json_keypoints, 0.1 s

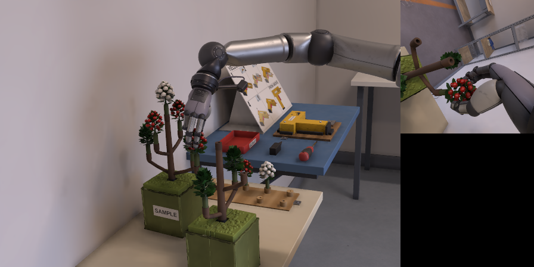R 585 48 337, 23 2 -97, -7 100 1, 40, tips 12 12 104, 20 65 105, 5 65 105, -9 36 47. Base. Camera 216 1068 705, 31 -90 -31, -95 -31 -6
{"arm": {"points": [558.3, 45.2, 453.7, 587.4, 17.7, 336.6, 583.2, 78.0, 337.0], "thumb": [11.9, 12.2, 104.2], "index": [20.2, 65.5, 105.0], "middle": [4.8, 65.0, 105.0], "ring": [-9.1, 36.4, 47.2]}, "base": [0.0, 0.0, 0.000]}

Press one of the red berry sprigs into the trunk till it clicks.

{"arm": {"points": [557.2, 45.5, 437.3, 585.6, 25.3, 320.3, 582.4, 70.4, 320.5], "thumb": [18.0, 56.6, 86.3], "index": [18.2, 42.5, 99.0], "middle": [4.3, 43.0, 98.0], "ring": [-9.1, 36.5, 47.2]}, "base": [0.2, 0.0, 0.000]}
